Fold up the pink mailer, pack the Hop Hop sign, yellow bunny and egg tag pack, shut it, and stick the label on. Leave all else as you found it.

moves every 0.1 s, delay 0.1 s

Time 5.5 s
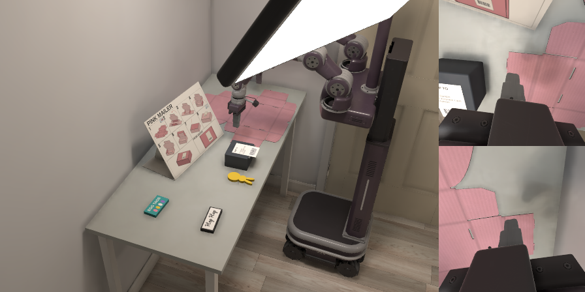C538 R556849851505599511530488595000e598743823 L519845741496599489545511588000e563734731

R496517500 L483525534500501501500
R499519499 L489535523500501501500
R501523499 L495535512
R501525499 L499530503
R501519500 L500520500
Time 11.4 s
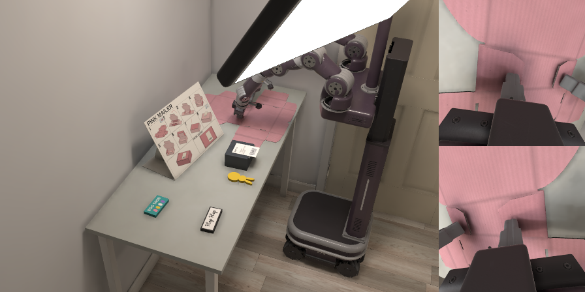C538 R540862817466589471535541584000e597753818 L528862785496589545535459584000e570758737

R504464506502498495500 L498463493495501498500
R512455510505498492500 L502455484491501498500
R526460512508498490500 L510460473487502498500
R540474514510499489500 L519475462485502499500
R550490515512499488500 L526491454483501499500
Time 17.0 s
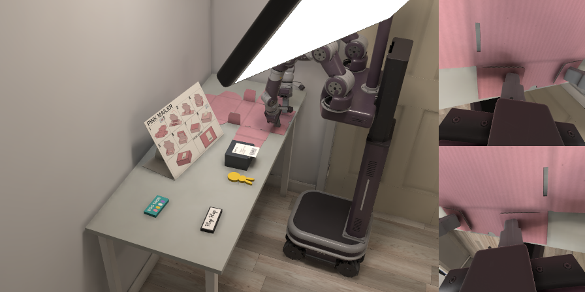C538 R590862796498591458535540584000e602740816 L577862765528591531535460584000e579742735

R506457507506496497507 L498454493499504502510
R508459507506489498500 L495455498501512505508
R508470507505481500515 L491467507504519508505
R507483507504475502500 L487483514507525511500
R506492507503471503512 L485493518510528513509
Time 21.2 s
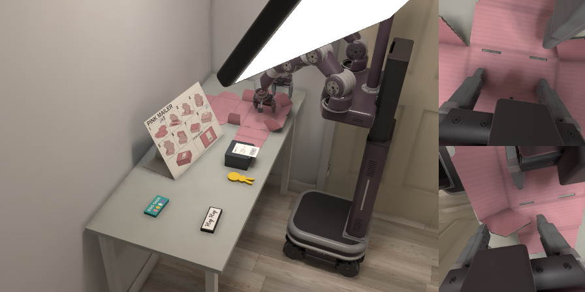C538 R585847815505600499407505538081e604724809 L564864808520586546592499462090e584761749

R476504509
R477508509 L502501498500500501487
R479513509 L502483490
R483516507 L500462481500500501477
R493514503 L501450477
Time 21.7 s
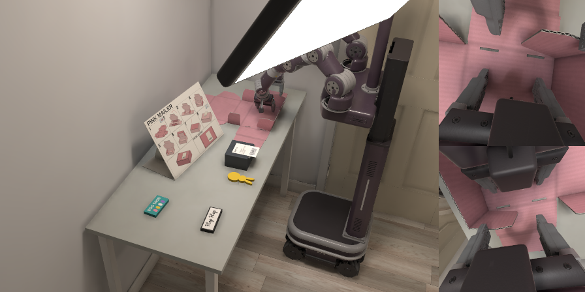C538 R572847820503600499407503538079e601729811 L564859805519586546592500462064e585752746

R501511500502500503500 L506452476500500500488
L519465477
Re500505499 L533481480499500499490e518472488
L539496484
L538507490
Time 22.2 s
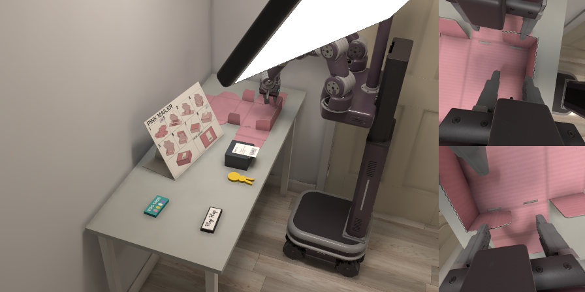C538 R570848821501600499407501538079e601729811 L571841794518586547593501463040e592736738

L528520502
L516530513
L509534518
L508532518500500500480
L505519511
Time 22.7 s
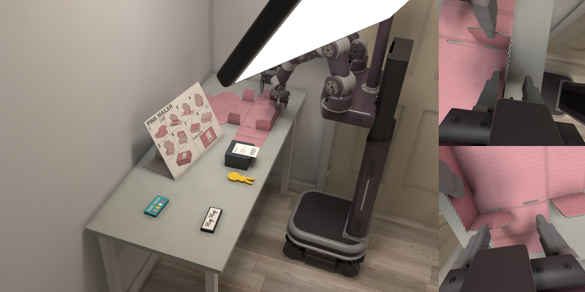C538 R570848821501600499407501538079e601729811 L584855797519587546592500462037e597747743

L504507502500500500477
L501501500
L502502499
L503503499
R500505501
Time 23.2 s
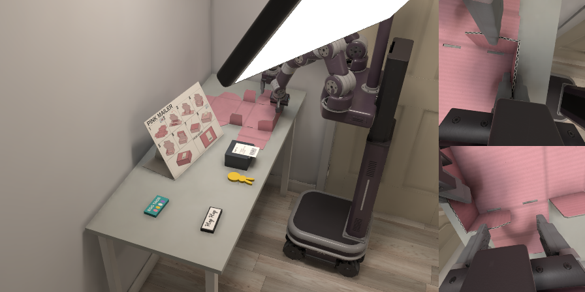C538 R571848820502600499407503538080e601729811 L584858799518587546593500464008e596749744

R499491501 L504504499
R493476503501500503506
R477476509 L503504499
R462487516501500501506
R453496519
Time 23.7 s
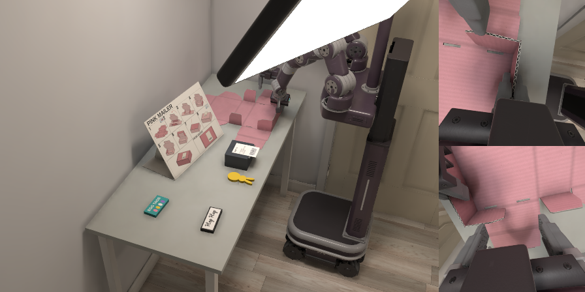C538 R567841822500600500408501538086e602725811 L585858799518587547593501464007e597749743

R454501518
R467514513
R482527507
R493535503
R498535501
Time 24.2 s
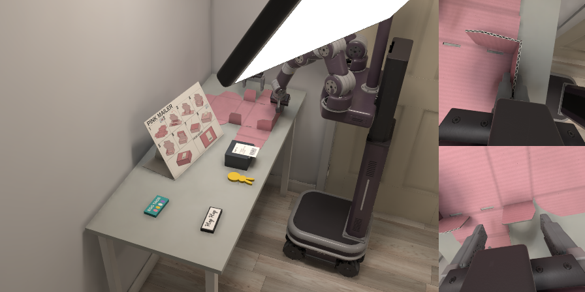C538 R546848831501600500408501538092e594745814 L585858799518587546593501463007e597749743

R500522499
R501508499
hold
hold
R507495498500499500500
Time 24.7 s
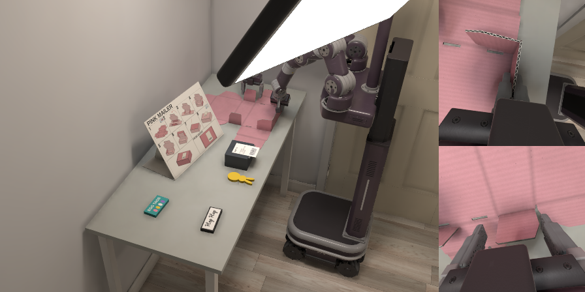C538 R546856831500600500408500538092e593750814 L585858799518587546593501463007e597749743

R514490496500498500500
R517488495
R519489493
R519491493
R521493492
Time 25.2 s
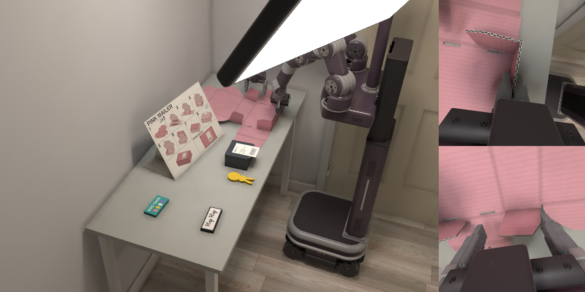C538 R552850829498600501407498536094e596739813 L585858799520587546592500461007e597749744

R523494491
R523495491
R523498491
R524501491
R524504491
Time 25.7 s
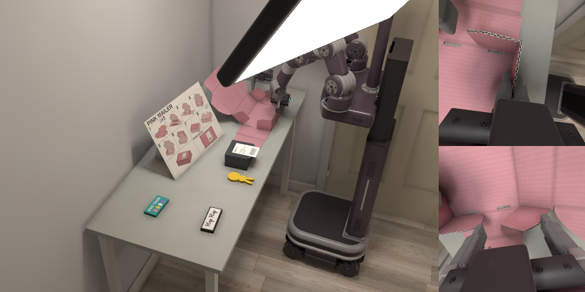C538 R561846825497600501407497536093e600730812 L585858799519587546592500461007e597749744

R523507492
R520509493
R515510495
R511511496
R508512497498500496495
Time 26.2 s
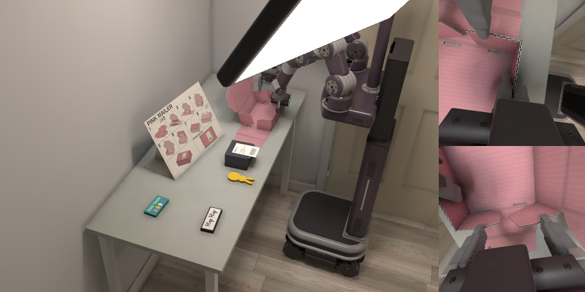C538 R569846822496600502407496536092e602727811 L586858799519587546592500461007e597749744

R506514498
R505514499498500496488
hold
R502511500499500496494
hold
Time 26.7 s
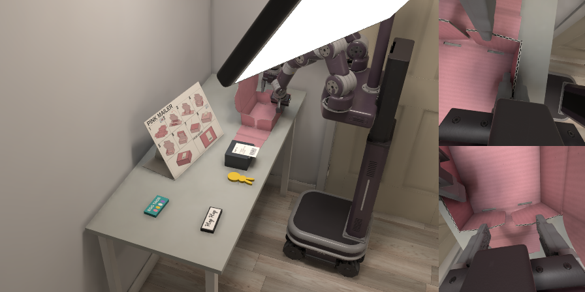C538 R571847821497600501407497536079e602728811 L586858799519587546592501461007e597749744

R500509500499500498497 L499504501500499500523
L500503503
L499498503500498500517
L495479493
L492463482500499500500
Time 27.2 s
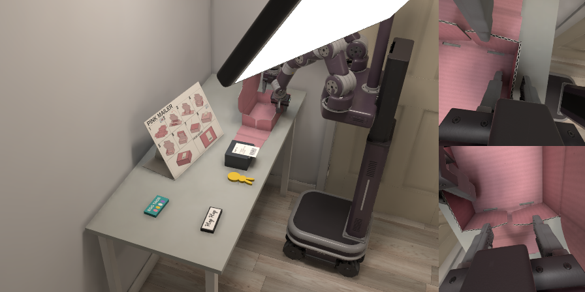C538 R572848821498600500407498536068e602728811 L585858800519587546593500463033e597749744

L489457475499498500500
L486460472498496499495
L481471466494488497500
L475484459489480495493
L472492456486476493500
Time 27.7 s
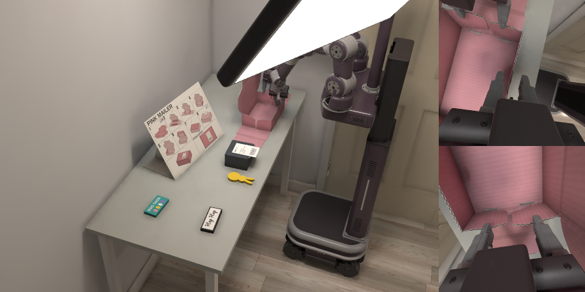C538 R571848821498600501407498536068e602728811 L579838786515588545596498472028e598730733

L471495455485474493493
L471496454485473494500
L471497454485473494496
L471501455486472495500
L471505457486472497500
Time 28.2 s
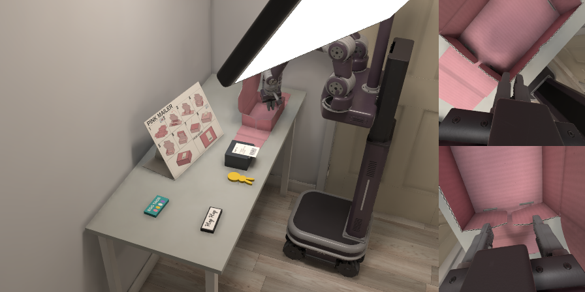C538 R571848821498600501407498536069e602728811 L564835761508596527596485522010e589720727

L470511459487471500500
L469516461488471502497
L469518461489471502500
L469519462489470503495
L469519462489470503500
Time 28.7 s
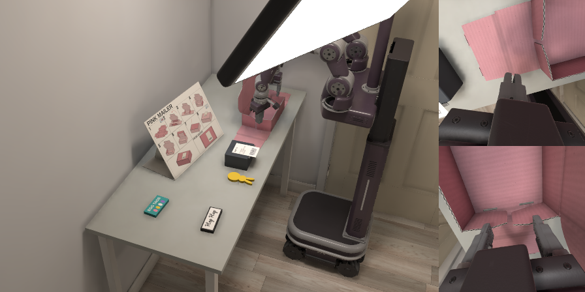C538 R571848821498600501407498536069e602728811 L546842737499600506567496574000e574723723

L471519463489472503500
L475526468491476503500
L481534476493481503500
L489534487495489502500
L495529496
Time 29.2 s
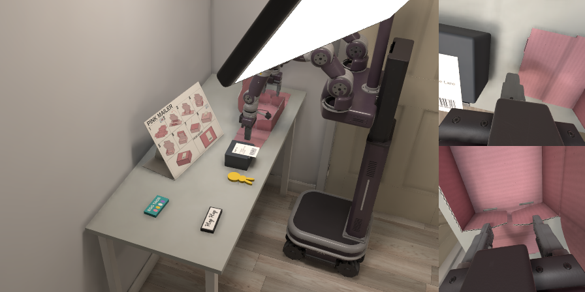C538 R571848821498600501407498536068e602728811 L534857721497599490529511595000e565738720

L499521500
L500513500
L500507500
L499505500
hold
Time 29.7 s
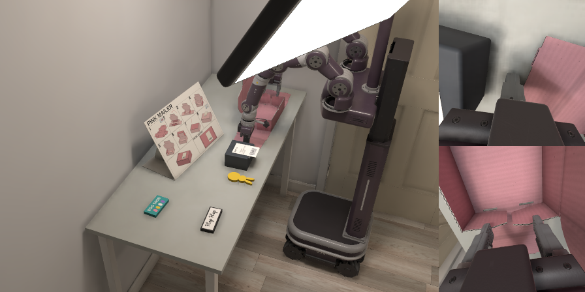C538 R571848821498600501407498536068e602728811 L534865721496599489528512595000e564745720

hold
L500500502500502500500
L500499504500503500500
L500499505
L500499505
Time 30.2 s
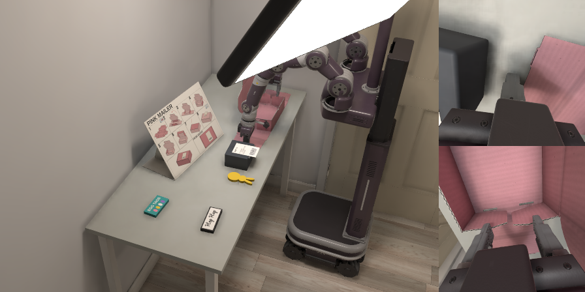C538 R571848821498600501407498536068e602728811 L534865722495599489530512595000e564745721

L501500506
L501500506
L501500506
L500500506500500499500
L500499504498499494500
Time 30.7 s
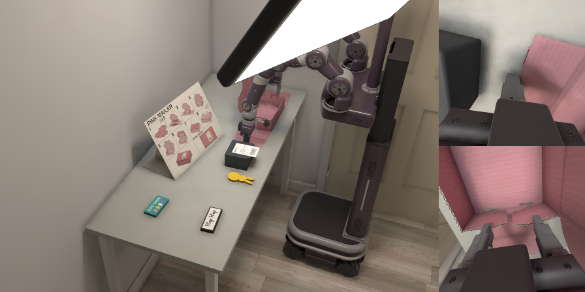C538 R571848821498600501407498536068e602728811 L534865724496599489530512595000e564745723

L500498503497499488500
L500498503497498485500
L500497503498499485500
L500495504502506488500
L500493504508512492500
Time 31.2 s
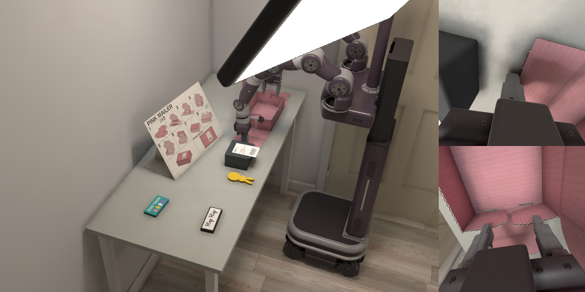C538 R571848821498600501407498537068e602728811 L534864725518597484533510594000e559750724

L501493504512509494500
L502492504514503495500
L502491504516500496500
L502489505517500497500
L503487507517498499500
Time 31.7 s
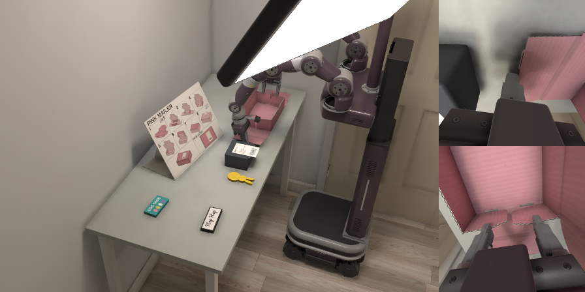C538 R571848821499600501407498537068e602728811 L534860726526596507542482589000e558747715

L504485510517496501500
L506486513517495501500
L508487516517494500500
L509490519516495500500
L510492521515496501500
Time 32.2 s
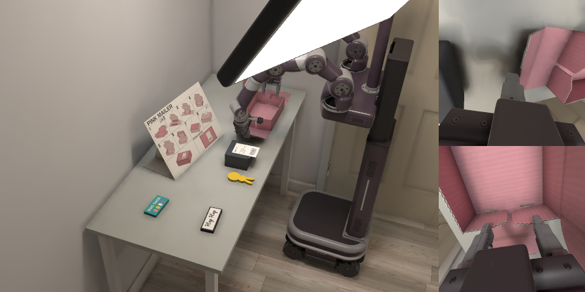C538 R571848821499600501407499536068e602728811 L537853733523589539535455582000e560742707

L510496521514496502500
L509501520511496502500
L507510515507497501500
L505518510503499501500
L502522505501500501500
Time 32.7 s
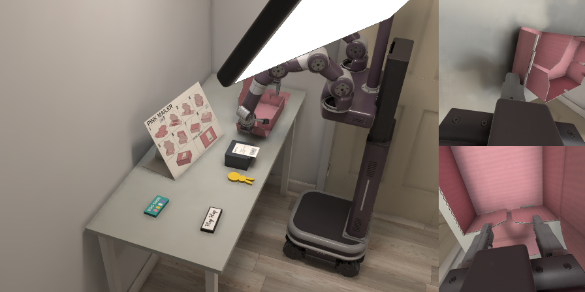C538 R571848821499600501407499536068e602728811 L540854741517581556531441575000e561746707

L502520503
L503505506501500499500
L506487511502500499500
L508478516503500499500
L509478520503500498510
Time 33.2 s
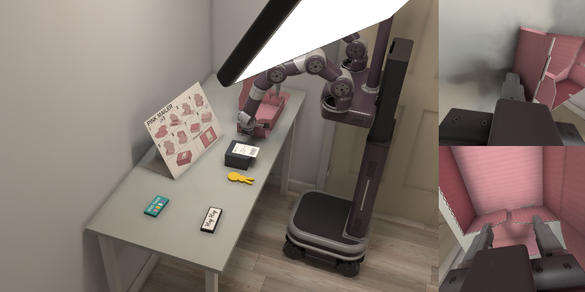C538 R571848821499600501407499536068e602728811 L542856744517579559531439573000e562746708

L509483521504500498508
L510489522504500498523
L512494526503501498500
L513497531502502498530
L514500532500502498500
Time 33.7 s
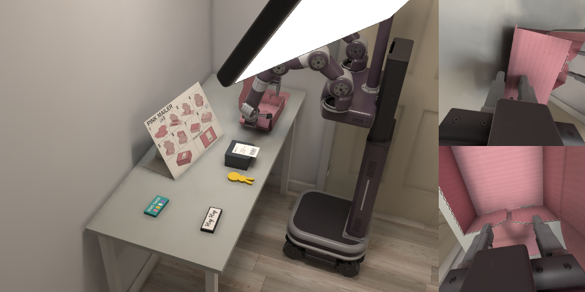C538 R571848821499600500407499536068e602728811 L546849754519575563529434570026e564742713

L513503529497502498507
L509505518491502501500
L504506508485501504500
L502506503482501505500
L501505502482501506500
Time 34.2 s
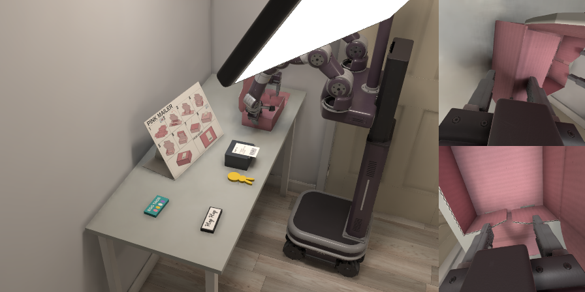C538 R571848821499600500407499536068e602728811 L551851766520584550532446578055e568739727

L501506502482500507500
L501506502483500508497
L500507501483500508500
L499508500483500509500
L498508500484500510500
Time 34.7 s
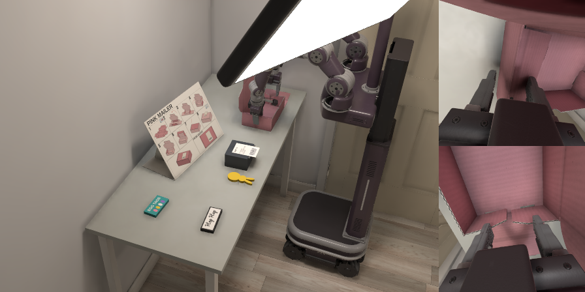C538 R571848821499600500407499536068e602728811 L551854766508597521538477590052e572734740

L498508500485499510496
L497512500494499512500
L497515499503500514496
R502509500 L497516497508500515500
L497516496509500514493
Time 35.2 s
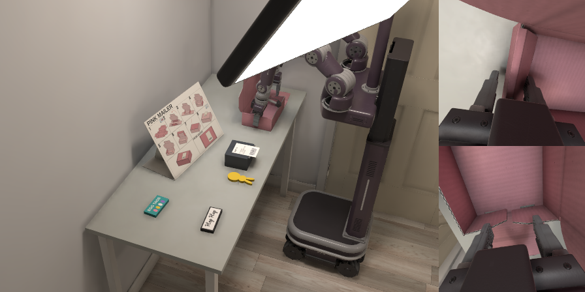C538 R571848821499600500407499536068e602728811 L550860766486598511539495592045e573737747

L497511495505500510500
L497506492498499506488
L497504490494499504500
L498504490494499502470
R502509498500500498500 L498502491
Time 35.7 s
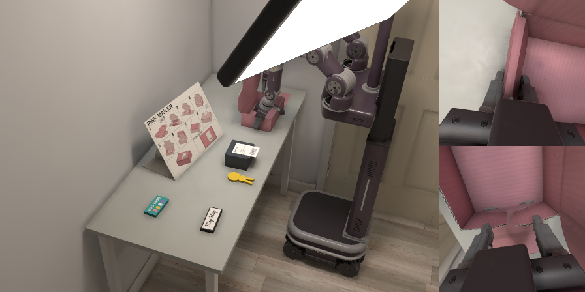C538 R571848822498600500407498536068e602728811 L549862765472595515539497592027e574738748

R498500500500500500500 L499500500500500500500
hold
hold
hold
hold
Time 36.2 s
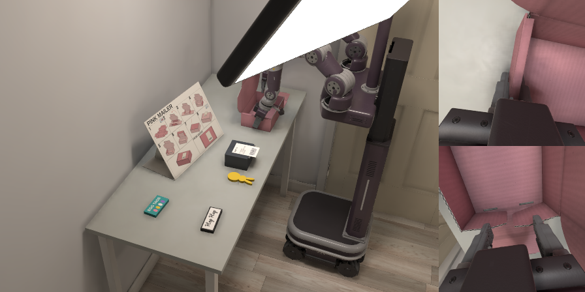C538 R570847822498600500407499536069e602728811 L548862764472595513538499592013e574738748

R501504499 L500503502504502503509
R500508499 L499505502505502507500
R500508498 L498507501504502508507
R500508497 L499509501503501506500
R499508496 L499510501503501504500
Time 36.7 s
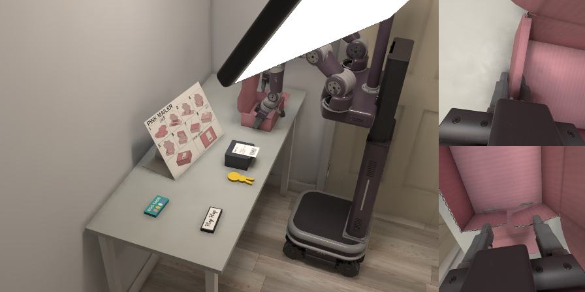C538 R570848822498600500407498536068e602729811 L547862764463591517539499592015e575741749

R499508495 L500510501502502502500
R499508495 L500511501
R499508496 L499512501
R499508496 L499512501
R499508496 L499513501
